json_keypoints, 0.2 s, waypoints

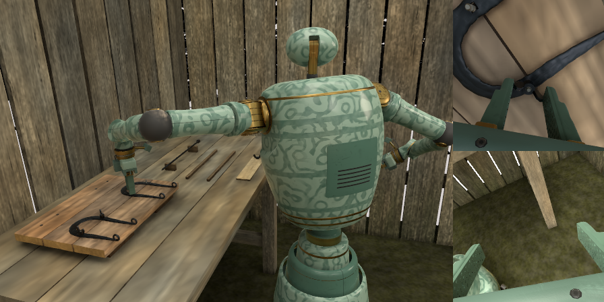R 337 -475 727, 57 62 -54, 68 -73 -13, 110. L 286 615 877, -1 -1 -100, -100 -7 1, 36. Base. Camera -999 704 1448, 89 -31 -34, -35 -94 -5
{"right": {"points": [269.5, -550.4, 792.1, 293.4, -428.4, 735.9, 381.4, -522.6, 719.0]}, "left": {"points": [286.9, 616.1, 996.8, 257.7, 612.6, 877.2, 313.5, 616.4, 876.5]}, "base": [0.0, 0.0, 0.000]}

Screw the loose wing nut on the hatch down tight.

{"right": {"points": [269.7, -550.3, 792.1, 293.6, -428.3, 735.9, 381.5, -522.5, 719.0]}, "left": {"points": [287.3, 615.8, 996.5, 263.1, 612.5, 876.8, 308.7, 616.2, 876.3]}}
